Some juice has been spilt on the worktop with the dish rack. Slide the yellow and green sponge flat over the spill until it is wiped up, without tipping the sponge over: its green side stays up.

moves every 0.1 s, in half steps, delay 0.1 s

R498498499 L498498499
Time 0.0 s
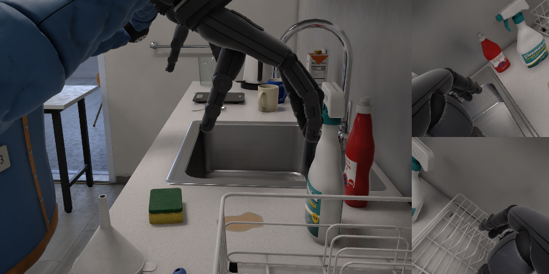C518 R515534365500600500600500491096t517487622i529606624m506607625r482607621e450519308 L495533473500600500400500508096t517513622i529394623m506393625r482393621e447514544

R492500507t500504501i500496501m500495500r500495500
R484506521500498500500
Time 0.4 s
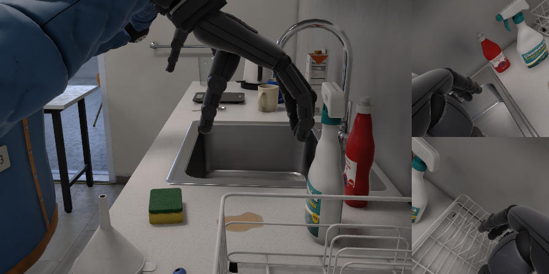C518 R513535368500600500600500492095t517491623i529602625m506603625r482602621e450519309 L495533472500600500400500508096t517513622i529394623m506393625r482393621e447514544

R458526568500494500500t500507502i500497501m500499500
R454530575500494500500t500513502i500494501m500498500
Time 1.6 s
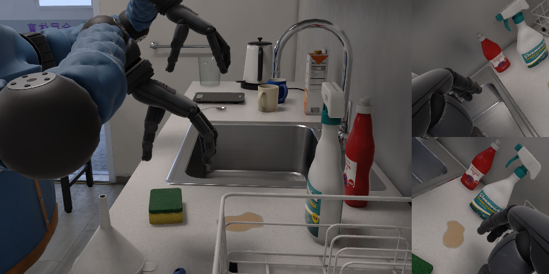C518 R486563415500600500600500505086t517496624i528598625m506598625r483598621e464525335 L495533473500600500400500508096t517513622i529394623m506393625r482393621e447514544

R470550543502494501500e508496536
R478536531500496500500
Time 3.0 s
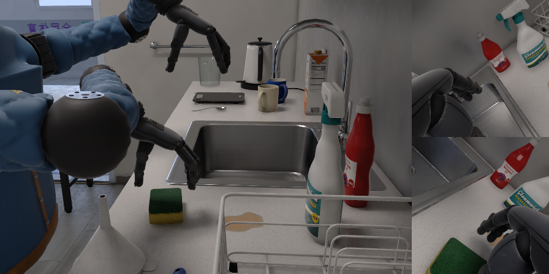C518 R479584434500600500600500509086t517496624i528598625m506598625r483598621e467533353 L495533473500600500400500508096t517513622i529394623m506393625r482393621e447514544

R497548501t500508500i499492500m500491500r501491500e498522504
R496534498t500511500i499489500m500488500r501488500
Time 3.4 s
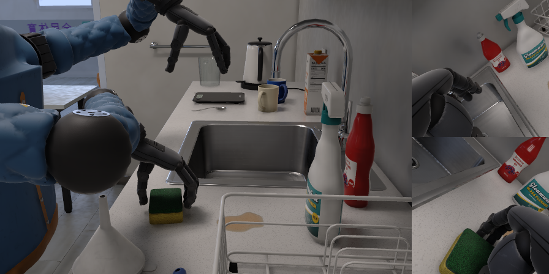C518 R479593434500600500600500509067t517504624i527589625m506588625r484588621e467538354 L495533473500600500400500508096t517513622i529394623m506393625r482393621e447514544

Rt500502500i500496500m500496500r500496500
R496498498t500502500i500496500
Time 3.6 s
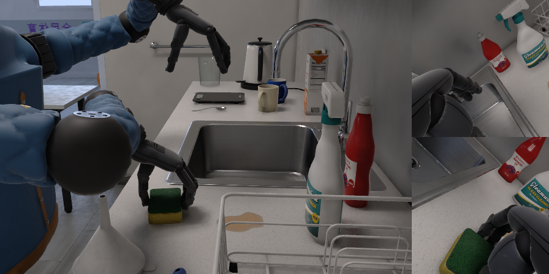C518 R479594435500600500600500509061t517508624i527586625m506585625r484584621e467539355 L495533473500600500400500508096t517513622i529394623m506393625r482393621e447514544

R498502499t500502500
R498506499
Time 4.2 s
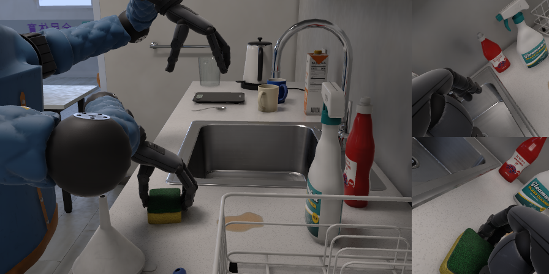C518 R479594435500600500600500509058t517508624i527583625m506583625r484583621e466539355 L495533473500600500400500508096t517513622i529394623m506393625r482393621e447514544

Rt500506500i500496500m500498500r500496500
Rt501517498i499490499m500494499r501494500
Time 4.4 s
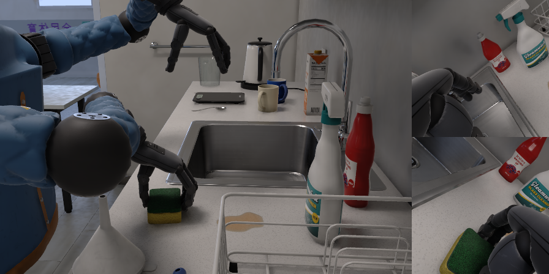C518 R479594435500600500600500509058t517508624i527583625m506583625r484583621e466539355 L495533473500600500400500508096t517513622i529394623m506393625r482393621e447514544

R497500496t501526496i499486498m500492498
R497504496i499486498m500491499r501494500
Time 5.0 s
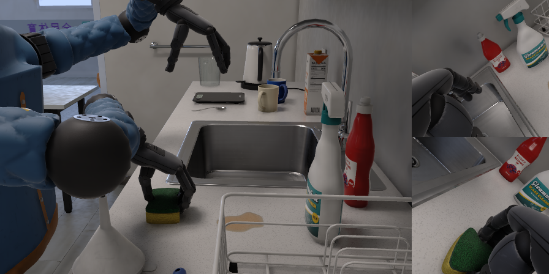C518 R479595435501600500600499509036t517521623i526573624m506575624r485574622e466540355 L495533473500600500400500508096t517513622i529394623m506393625r482393621e447514544

Rt500502500i500497500r500498499
Rt500502500i500498500r500497499
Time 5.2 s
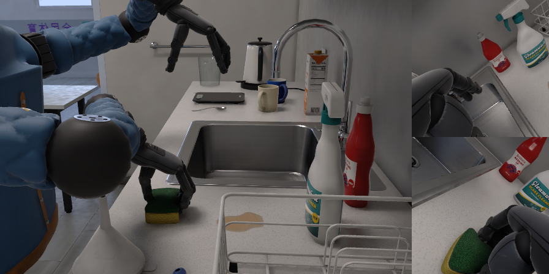C518 R479595435501600500600499509039t517519623i526573625m506574624r485572622e466540355 L495533473500600500400500508096t517513622i529394623m506393625r482393621e447514544

Rr500498499
Rt500503500m500498500r500499500
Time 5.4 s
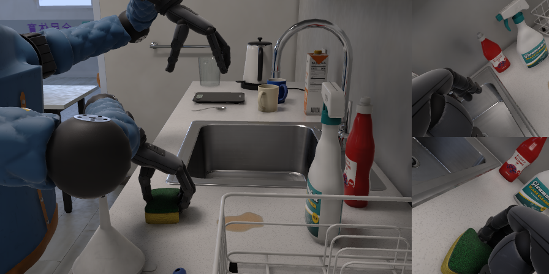C518 R479595435501600500600499509041t517516624i526574625m506574624r485572621e466540355 L495533473500600500400500508096t517513622i529394623m506393625r482393621e447514544

Ri500498500
R502504496500502500500t500503500
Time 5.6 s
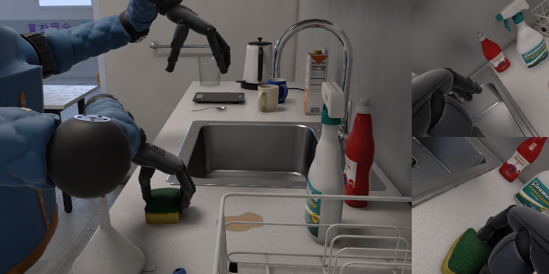C518 R479595435501600500600499509042t517515624i526574625m506574624r485573621e466540355 L495533473500600500400500508096t517513622i529394623m506393625r482393621e447514544

R520506493500506500500
R538506489499510502500
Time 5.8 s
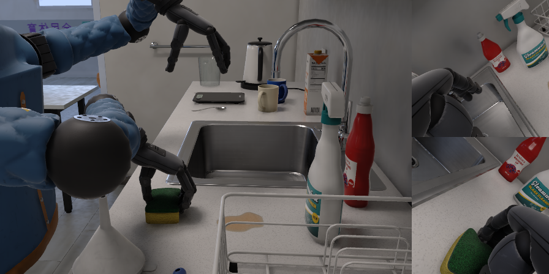C518 R480595435501600500600499508044t517514624i526574625m506574624r485573621e466540355 L495533473500600500400500508096t517513622i529394623m506393625r482393621e447514544

R559504484500516500500
R574504481500520500500e500496496
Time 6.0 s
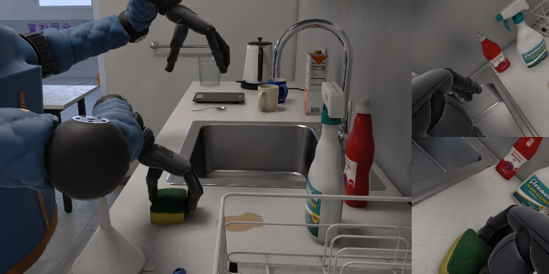C518 R484596434500600500600500504045t517511624i526574625m506573624r485573621e466540354 L494533473500600500400500508096t517513622i529394623m506393625r482393621e447514544

R579502480500520500500i500499500e500494500
R579502481501520498500e501496503
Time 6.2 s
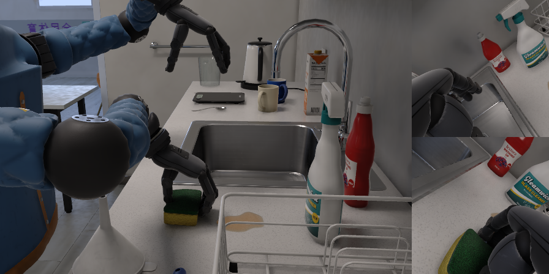C518 R493596432500600500600500497046t517511624i526574625m506573624r485573621e466540354 L495533473500600500400500508096t517513622i529394623m506393625r482393621e447514544

R576502482501518498500
R577502480499516497500
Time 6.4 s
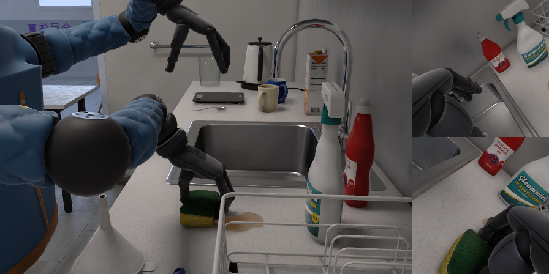C518 R501596431500600500599501490046t517511624i526574625m506573624r485573621e466539354 L495533473500600500400500508096t517513622i529394623m506393625r482393621e447514544

R577502480499512497500
R576502482
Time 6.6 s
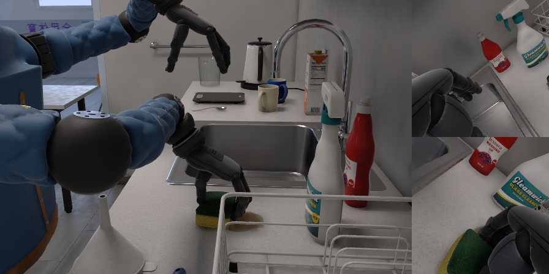C518 R509596429500600500599500484046t517511624i526574625m506573624r485573621e467539355 L495533473500600500400500508096t517513622i529394623m506393625r482393621e447514544

R576502482
R567502477e501496507
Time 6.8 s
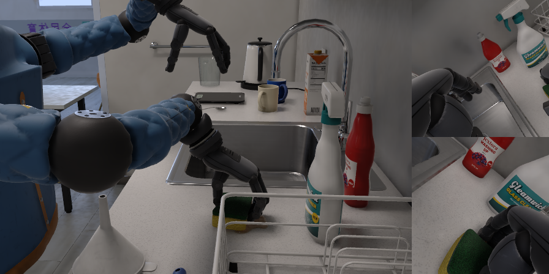C518 R517596427500600500599500483046t517511624i526574625m506573624r485573621e467539357 L495533473500600500400500508096t517513622i529394623m506393625r482393621e447514544

R547502469
R520502463
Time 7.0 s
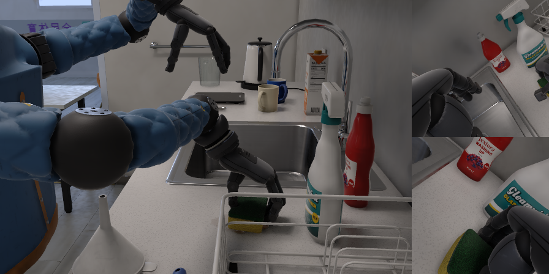C518 R524596425500600500599500483046t517511624i526574625m506573624r485573621e467539357 L495533473500600500400500508096t517513622i529394623m506393625r482393621e447514544

R489502466
R461502476
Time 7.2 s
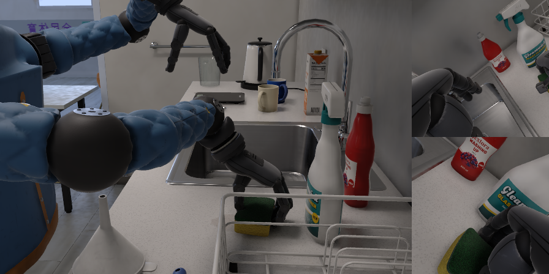C518 R525596422500600500599500483046t518511624i526574625m506573624r485573621e467538355 L495533473500600500400500508096t517513622i529394623m506393625r482393621e447514544

R439502492m500499500
R424502506t499505500
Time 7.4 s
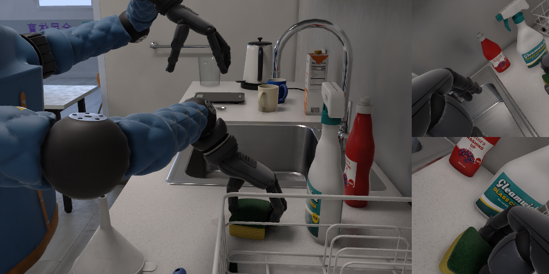C518 R521596420501600500599499483045t518513624i526575625m506574625r485573621e466538351 L495533473499600500400499508096t517513622i529394623m506393625r482393621e447514544

R419504515499498502500e498502495
R418504517499494502500e499500497
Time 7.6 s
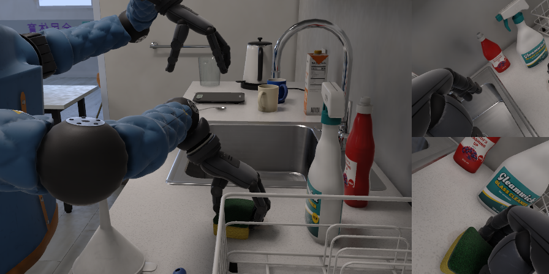C518 R513596421501600500599499483045t517513624i526575625m506574625r485574622e466539350 L495533473500600500400500508096t517513622i529394623m506393625r482393621e447514544

R419502519499486502500r500499499e499504497
R421502520501482503500e498506499
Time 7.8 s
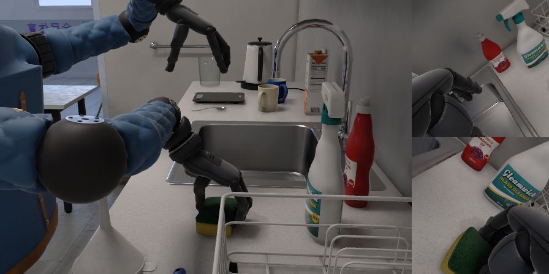C518 R504596423501600500599499486045t517513624i526575625m506574625r485574622e466539349 L495533473500600500400500508096t517513622i529394623m506393625r482393621e447514544

R422502526501482503500e499506506
R425502530500482500500r500499500e501506514
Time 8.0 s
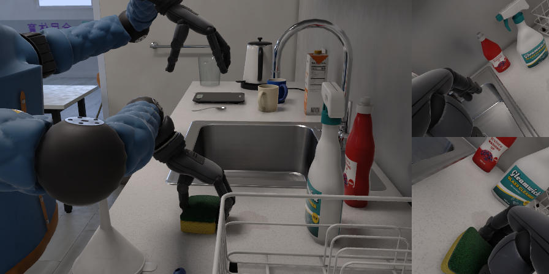C518 R497596426501600500600499493045t517513624i526575625m506574625r485574621e466539349 L495533473500600500400500508096t517513622i529394623m506393625r482393621e447514544

R425504532500480500500r500500501e501506519
R431502531499482502500r500500501
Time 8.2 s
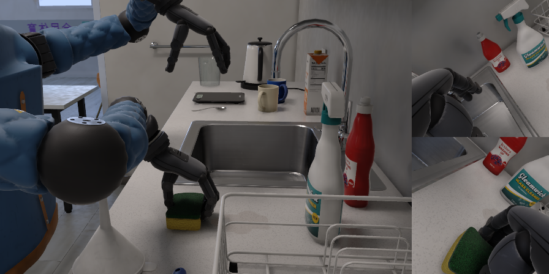C518 R489596429501600500600499500045t517513624i526575625m506574625r485575621e466539350 L495533473499600500400499508096t517513622i529394623m506393625r482393621e447514544

R442502523499486502500r500499500
R460502515501490503500
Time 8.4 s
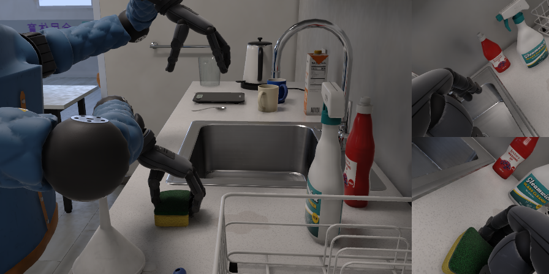C518 R483596433501600500600499506045t517513624i526575625m506575625r485576622e466539353 L495533473500600500400500508096t517513622i529394623m506393625r482393621e447514544

R478502506
hold
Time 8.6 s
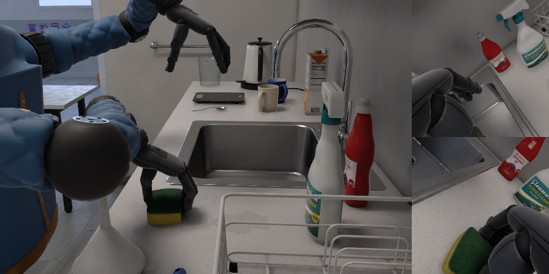C518 R480596434500600500600500509045t517513624i526575625m506575625r485576622e466540354 L495533473500600500400500508096t517513622i529394623m506393625r482393621e447514544

R494502499500500500500
hold
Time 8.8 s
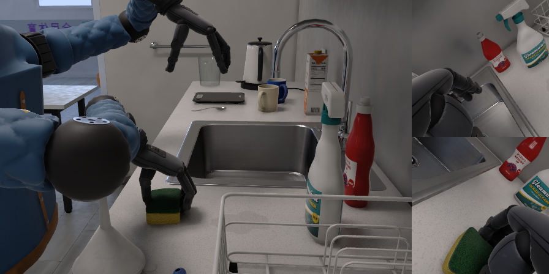C518 R479596434500600500600500509045t517513624i526575625m506575625r485576622e466540354 L495533473500600500400500508096t517513622i529394623m506393625r482393621e447514544

hold
R496500498t500504500i500499500m500499500r500500499
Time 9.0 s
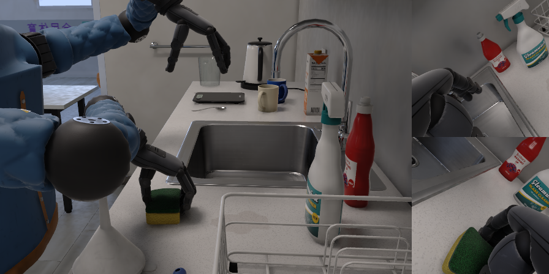C518 R479596434501600500600499509045t517513624i526575625m506575625r485576622e466540354 L495533473500600500400500508096t517513622i529394623m506393625r482393621e447514544

R496494498t500497501i501507501m500507501r499507500
R496480498t500487500i502517500m500518500r499516500
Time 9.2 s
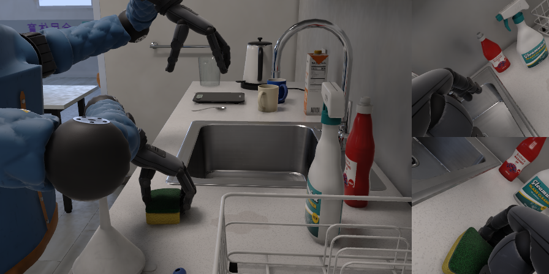C518 R479596434500600500600500509047t517512624i526576625m506575625r485577621e466540354 L495533473500600500400500508096t517513622i529394623m506393625r482393621e447514544

R496460498t500484499i502520499m500519500r498518500
R496434495t500486499i502516499m500517499r499516499e505462496
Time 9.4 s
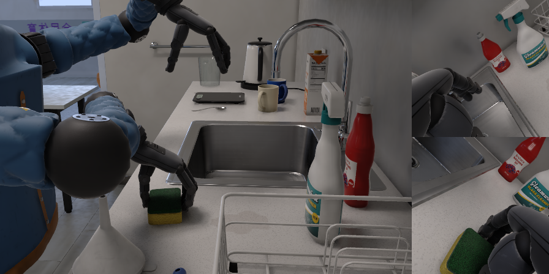C518 R479593434500600500600500509065t517505625i527587626m506587625r484587622e466539354 L495533473500600500400500508096t517513622i529394623m506393625r482393621e447514544

R494416490t500493499i501508499m500509499r499508499e504450493
R493406476i500502500m500503500
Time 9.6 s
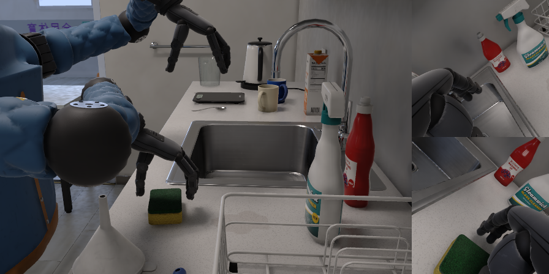C518 R479585434500600500600500509085t516495624i528598625m506597625r483597621e467536354 L495533473500600500400500508096t517513622i529394623m506393625r482393621e447514544

R489404462e498446467
R486412451e492424457
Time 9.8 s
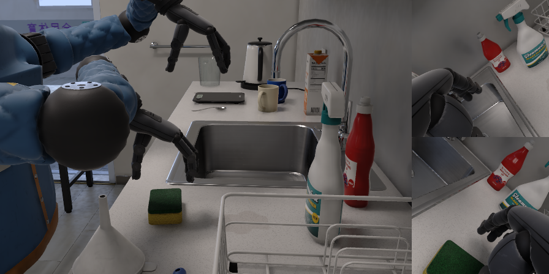C518 R478575431500600500600500509087t516495623i528598625m506598625r483598621e467530352 L495533473500600500400500508096t517513622i529394623m506393625r482393621e447514544

R486424447e487426449
R486440454e485442453
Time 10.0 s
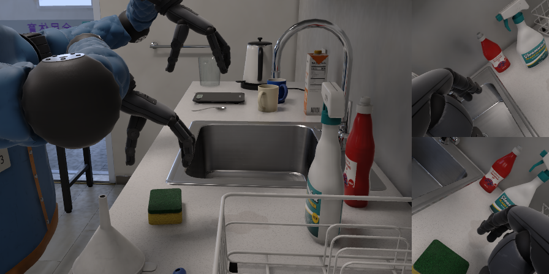C518 R477566425501600500600499509086t516495623i528598625m506598625r483598621e466522347 L495533473500600500400500508096t517513622i529394623m506393625r482393621e447514544

R489458466m500500499e486454463
R494478481e490470481
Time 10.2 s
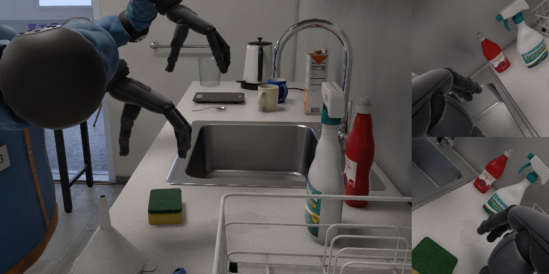C518 R475560421501600501600499509086t516495623i528598625m506598625r483598621e465515342 L495533473500600500400500508096t517513622i529394623m506393625r482393621e447514544

R497492494
hold
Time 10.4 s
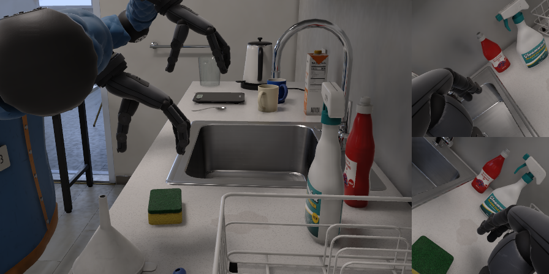C518 R475559419500600500600500509086t516495623i528598625m506598624r483598621e463512339 L495533473500600500400500508096t517513622i529394623m506393625r482393621e447514544

hold
hold
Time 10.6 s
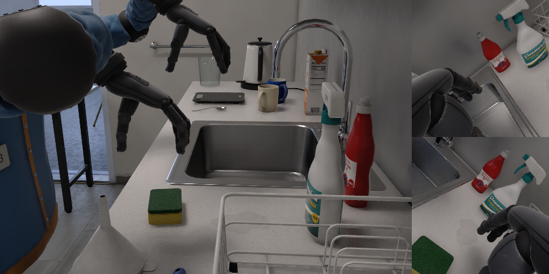C518 R475559420500600500600500509086t516495623i528598625m506598624r483598621e463511339 L495533473500600500400500508096t517513622i529394623m506393625r482393621e447514544

hold
R496496495
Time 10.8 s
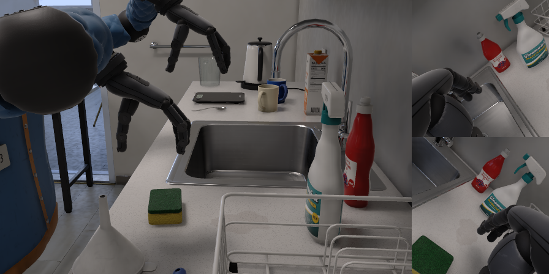C518 R475559420500600500600500509086t516495623i528598625m506598624r483598621e463511339 L495533473499600500400500508096t517513622i529394623m506393625r482393621e447514544

hold
hold
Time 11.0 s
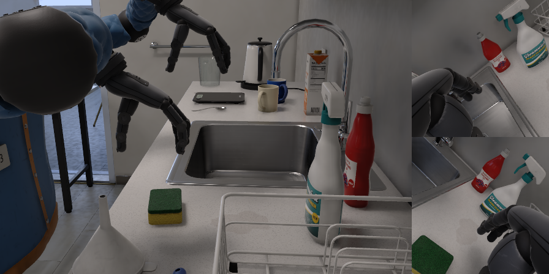C518 R475559419500600500600500509086t516495623i528598625m506598624r483598621e463511339 L495533473500600500400500508096t517513622i529394623m506393625r482393621e447514544

hold
hold
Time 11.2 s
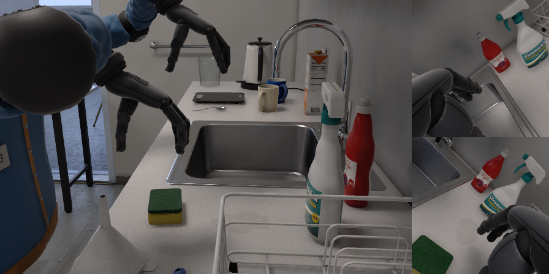C518 R475559419500600500600500509086t516495623i528598625m506598624r483598621e463511339 L495533473500600500400500508096t517513622i529394623m506393625r482393621e447514544

hold
hold
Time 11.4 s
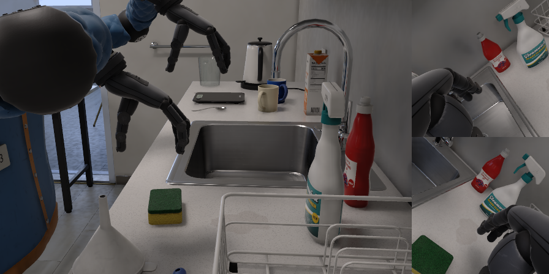C518 R475559419500600500600500509086t516495623i528598625m506598624r483598621e463511339 L495533473500600500400500508096t517513622i529394623m506393625r482393621e447514544

hold
hold
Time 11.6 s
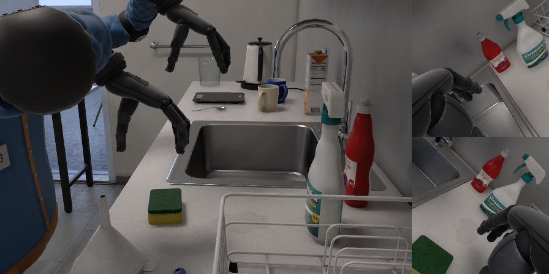C518 R475559419500600500600500509086t516495623i528598625m506598624r483598621e463511339 L495533473500600500400500508096t517513622i529394623m506393625r482393621e447514544

hold
hold
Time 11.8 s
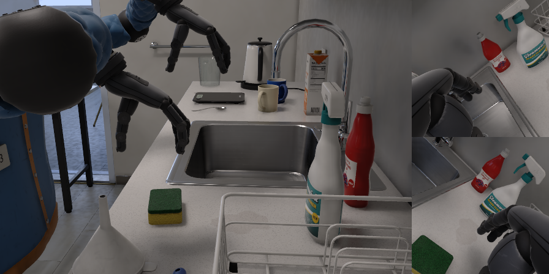C518 R475559419500600500600500509086t516495623i528598625m506598624r483598621e463511339 L495533473500600500400500508096t517513622i529394623m506393625r482393621e447514544

hold
hold
